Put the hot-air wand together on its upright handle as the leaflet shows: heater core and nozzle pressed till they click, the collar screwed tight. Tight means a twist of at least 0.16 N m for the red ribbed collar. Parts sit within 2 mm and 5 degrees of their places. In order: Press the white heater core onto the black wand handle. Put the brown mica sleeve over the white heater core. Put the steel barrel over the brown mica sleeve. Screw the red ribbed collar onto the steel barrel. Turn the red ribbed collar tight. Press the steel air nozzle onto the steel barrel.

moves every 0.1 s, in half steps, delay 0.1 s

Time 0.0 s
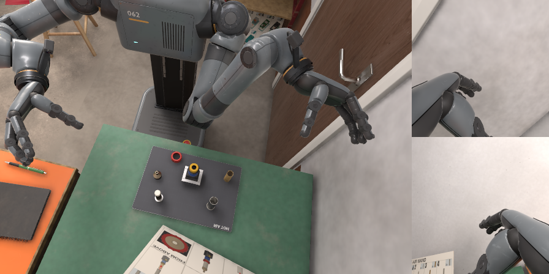C564 R433633307571534438450462422096t517487622i529606624m506607625r482607621e360670415 L574610307496519402400504504096t517513622i529394623m506393625r482393621e512683358

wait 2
R500502500e501496506 L500502500e497500511
Re504490512 Le495498521
Re505486513 Le491496527
R501500502e506482515 Le490494530
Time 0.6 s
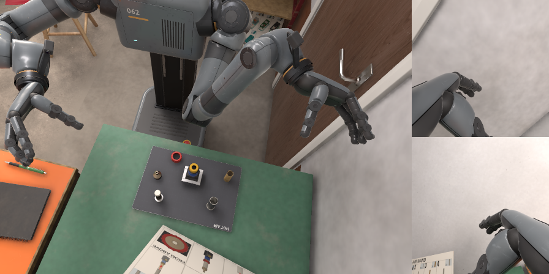C564 R433633307571534438450462422096t517487622i529606624m506607625r482607621e360669416 L574610307496519402400504504096t517513622i529394623m506393625r482393621e512683360

Re506482515 L500500500e491492531
R500500500e506482515 Le491492531
Re504484512 L500500500e493492526
R500498500e504488507 L501498502e493492517
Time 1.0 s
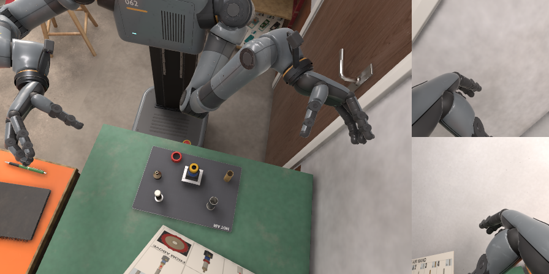C564 R433633307571534438450462422096t517487622i529606624m506607625r482607621e361665419 L573610307496519402400505505096t517513622i529394623m506393625r482393621e510682366

hold
L500500500
R500500500
hold
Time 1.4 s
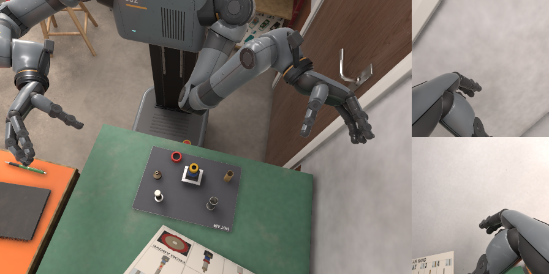C564 R433633307571534438450462422096t517487622i529606624m506607625r482607621e361664420 L574610307496519402400504505096t517513622i529394623m506393625r482393621e509681369

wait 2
Lm500504500
Lm500524498r501516502
Lm500550481r504543493
Li500501500m500555457r505562466
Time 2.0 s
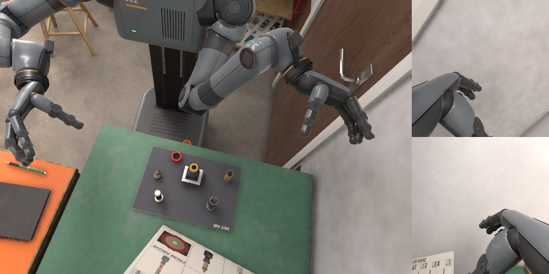C564 R433633307571534438450462422096t517487622i529606624m506607625r482607621e361664420 L573610307496519402400504505094t517513622i529394623m506409624r483403622e509681368

Lm500534457r503547449
Lm500513474r501522459
hold
Lm500501495r500501493
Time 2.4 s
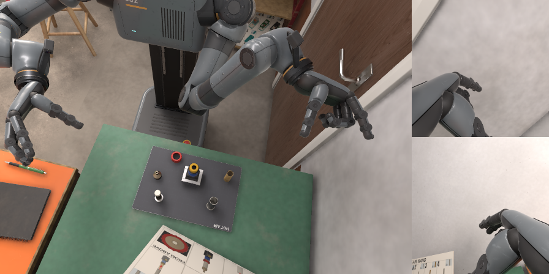C564 R433633307571534438450462422096t517487622i529606624m506607625r482607621e361664420 L573610307496519402400504504071t517513622i529395624m506456579r487460573e509681368

Rt500501501i500499501m500498500r500498500 Lt500499500i499504501r500499495
R499502503499496489500t500507502i499493501m500493500r501493500 L504494500503498489500t500493502i499512502e527512500
R496508506499492476500t500511501i499489501m500488500r501488500 L508488498508498476500t500488502i498516501e558524499
R493514513501490459500t500514501i499486500m500488500r501489500 L514482497511496461500t500486501i499513500e598536504
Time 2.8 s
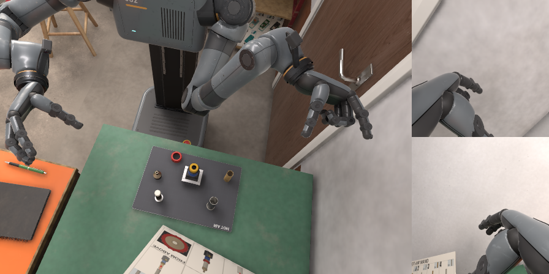C564 R432633308574530439449465421094t517491623i529601625m506602625r482602621e362664421 L574609307498521402401510504063t517509623i528403625m506456575r487460567e511681368

R491518518505488444500t500513500i499488500m500488500r501489500 L515478494516492447500i499511499e637538513
R489524522514486426500t500512500i499488500m500488500r501488500 L515474490524490432500i499512500e665528524
R486526525522484412500t500513500i499487500m500488500r501488500 L513472486531488419500i499512500e638510524
R481528525532486405500t500512500i499489500m500488500r501488500 L508472485536484412500t500497498i500505500e610496522
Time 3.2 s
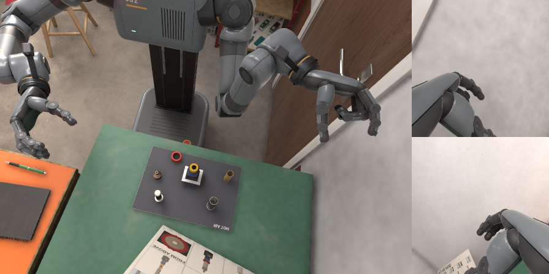C564 R431637312585496448448496415061t517508624i527584625m506586625r484586621e364670430 L578604305517533407414551503042t517496625i527420625m506456575r487460567e538688371

R481528525543486404500t500503500i500499500m500499500r501494500 L498472479538482407500t500492499i500504500e602488524
R485526523547484404500t501512498i500494499m500497499r500494500e514510540 L482474469537478405500t500488500e597480522
R489524523550484405500t500501500i500498500m500496500r500497500e516514537 L467476461530474408500t500488500e585472517
R491524522555484405500t500502500m500495500 L441480451513482410500t500495500i499507499m500500499r500500499e574474523
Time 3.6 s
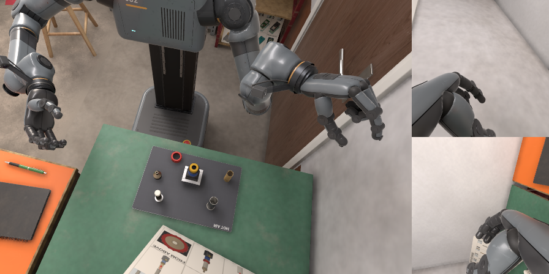C564 R426641318572455447476555420042t517520623i526576624m506580624r485577621e367673440 L578599300555533424465593515030t517487623i526425625m506456575r487460567e561686376

R489522523555484406500t500502500i500499500m500499500 L420484444498498413500t500501500i500501500m500501500r500501500e567476531
R489522523556488408500t501516497i499491499m500497499 L409496450492528428500t500498500i500499500m500500501e564482546
R492520524559490409500t499499500i500500501m500499500 L408512461492558446500t500489499i499507499m500500499r500500499e558488560
R492520524560492411500t499495501i500502501 L412526478498580479500t500499500i500498500m500499500r500499500e537502560
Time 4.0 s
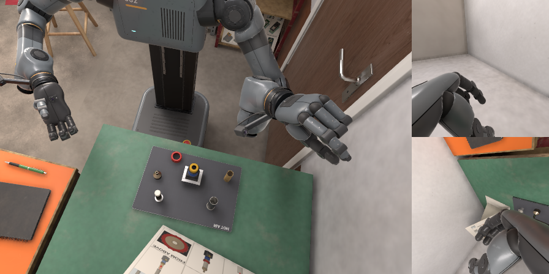C564 R423646322540442429534581453029t518527622i526570624m506575624r485576621e369673448 L561595289559497420524596514025t517484623i526427625m506456575r487460567e576680383

R490520525562492410500 L417538491505590511500t500500501e508516546
R489520522564496409500 L422540502514588536500t500503501m500500501r500500501
R488520520565500413500 L427542506524582551500
R489518519565502413500 L429542507533574560500
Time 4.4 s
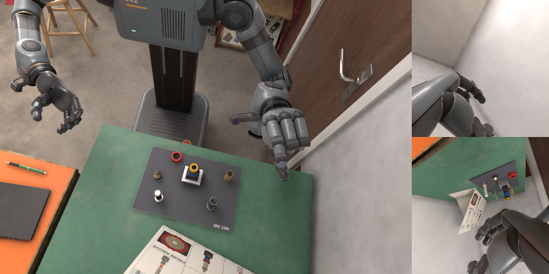C564 R419651326510467406584554490039t517519624i526574625m506575624r485576621e365665454 L541604286502505400518598505024t517482624i526426625m506456575r487460567e580682393

R489518517565504413500 L433546505541568562500
R489518514566508414500 L433548505550558562500
R488518513567512416500 L430550504559550562500e531472500
R486518512569516415500 L428554505565540561500e525472492
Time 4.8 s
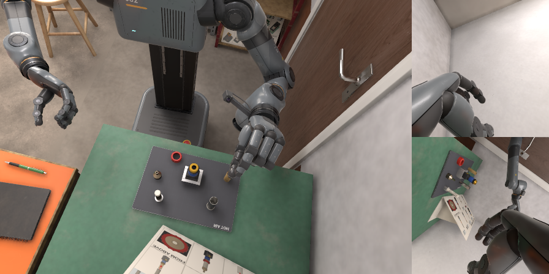C564 R417656330499516401600494498039t517519624i526574625m506575624r485576621e361654458 L524615287449523417480591537024t517482624i526426625m506456575r487460567e582681395

R488518511569518415500 L428556505570530558500e515478481
R487520509568522418500 L428556505572522553500e502486472
R486520507569526420500 L431558506570514545500e487496466
R485522506567528421500 L438552507563506535500e477504464
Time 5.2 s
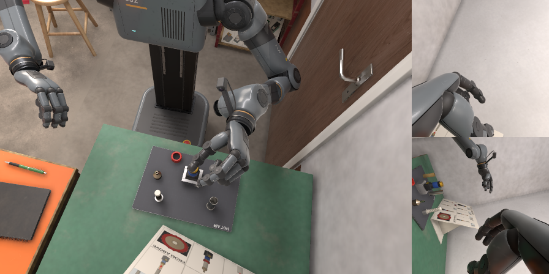C564 R414662333511562423577445467039t517519624i526574625m506575624r485576621e358641458 L508628289422529445461546580024t517482624i526426625m506456575r487460567e585677391

R486524503567532421500 L446546508552500527500e471508465
R486524503567536421500 L459534508540498522500e469512475
R486528503567538421500 L473524505527498518500e473514487
R487528505564538427500 L486512503514498511500
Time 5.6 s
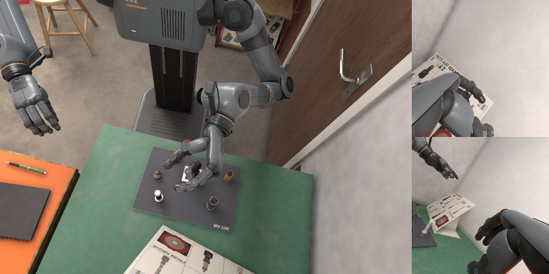C564 R412668334540580456527443422039t517519624i526574625m506575624r485576621e356630457 L497637291415529456455506589024t517482624i526426625m506456575r487460567e579679385

R488528504559540431500 L496504502
R493526504552538440500
R496522505544532450500
R498514505534526465500
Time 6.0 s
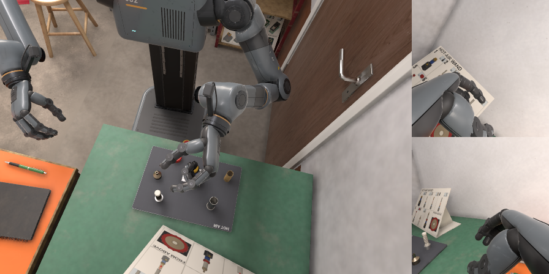C564 R411674336568568473481481404039t517519624i526574625m506575624r485576621e356622454 L496638291415528456455501589024t517482624i526426625m506456575r487460567e576681384

R502508508524520477500
R504502507513512486500 L500500500
hold
R500500500
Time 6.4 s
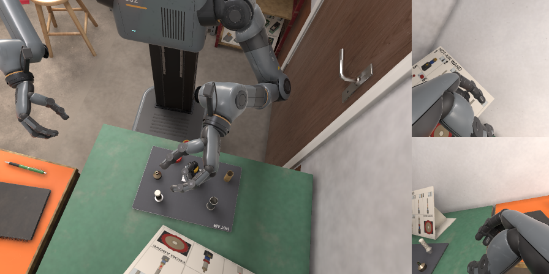C564 R411675337575561474468500405039t517519624i526574625m506575624r485576621e356620454 L496638291415529456455501589024t517482624i526426625m506456575r487460567e577681384

hold
hold
B500500506
B500500518
R502500499 B500500535
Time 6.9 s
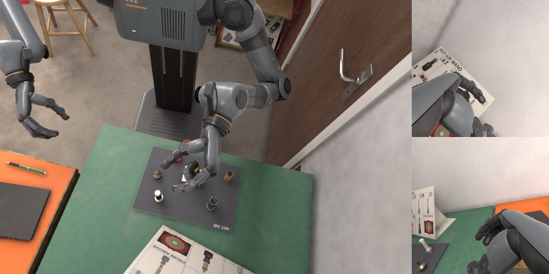C564 R412675337575561475469500405039t517519624i526574625m506575624r485576621e356621454 L497638291415529455454501589024t517482624i526426625m506456575r487460567e577681385

L504500500 B500500549
R504500498 B500500560
B500500567
B500500572
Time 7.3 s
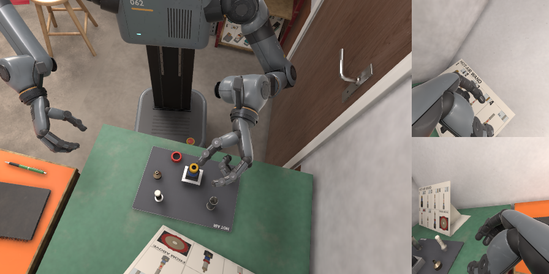C564 R429675327578561487484500401039t517519624i526574625m506575624r485576621e355621437 L520638295423529443441501581024t517482624i526426625m506456575r487460567e583681398

B500500572
R502498499 L503500501 B500500570
B500500564
L500500500 B500500555
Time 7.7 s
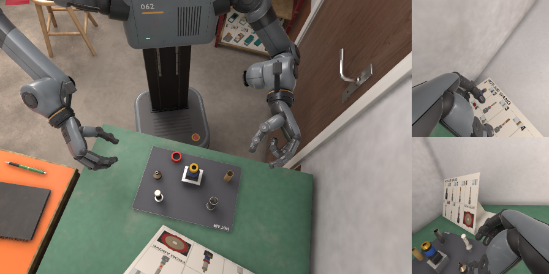C564 R455675318579561504505500400039t517519624i526574625m506575624r485576621e359621410 L550638306437529428425501566024t517482624i526426625m506456575r487460567e590681420

R498500501 L497500499 B500500542
R496500502 B500500527
B500500512
R496500500 L495498498
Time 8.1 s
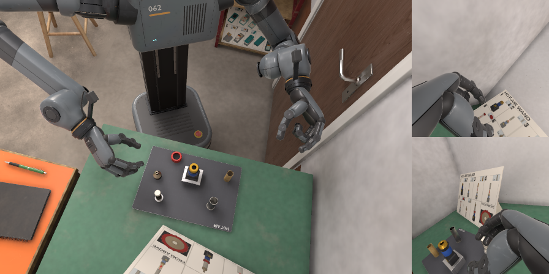C564 R469675316578561513516500401039t517519624i526574625m506575624r485576621e364621393 L565638315446529421418501557024t517482624i526426625m506456575r487460567e592681435

hold
hold
hold
hold
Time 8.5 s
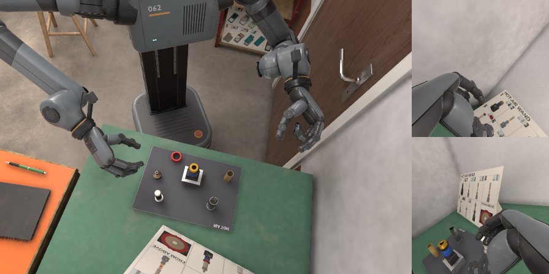C564 R468675316578561513516500401039t517519624i526574625m506575624r485576621e365620393 L565638315446529421418501557024t517482624i526426625m506456575r487460567e592681435

R500508491500512500500t500501500i500498499r500498500 L495512507503506496500
R503514480500524500500m500498500 L488524513504512494500
R511516477500528500500i500499500 L481536521506520490500
R512520476500532500500t500501500 L477548525510526488500
